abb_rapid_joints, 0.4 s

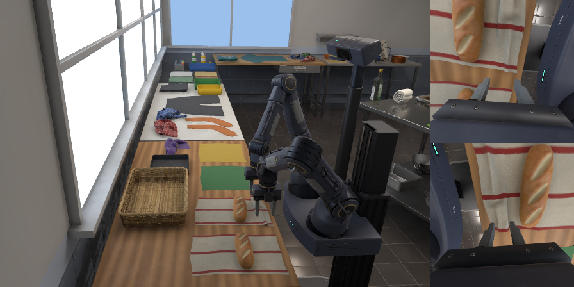R joints -21 21 2 132 -31 39 -39, 301 -116 65, 0 0 -100, 100 -1 0, 32. L joints 11 37 54 129 -55 59 -7, 298 66 74, 0 0 -100, -100 0 0, 54. Torso joints 489. Base. Camera 613 1289 905, -8 -92 -39, -100 7 2
T_ROB_R: MoveAbsJ [-21.3,21.3,2.3,132.2,-31.4,39.2,-39.4], vmax, fine, tool0;
T_ROB_R: g_MoveTo 32.4;
T_ROB_L: MoveAbsJ [11.2,37.5,53.8,128.6,-55.3,58.8,-7.3], vmax, fine, tool0;
T_ROB_L: g_MoveTo 54.1;
Set_torso [489.1];
Set_base [0.0,0.0,0.0];

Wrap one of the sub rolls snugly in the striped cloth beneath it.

T_ROB_R: MoveAbsJ [-20.9,23.8,3.2,126.0,-29.6,42.8,-41.5], vmax, fine, tool0;
T_ROB_R: g_MoveTo 61.4;
T_ROB_L: MoveAbsJ [24.5,33.6,55.2,126.7,-54.5,59.2,-21.9], vmax, fine, tool0;
T_ROB_L: g_MoveTo 63.1;
Set_torso [490.8];
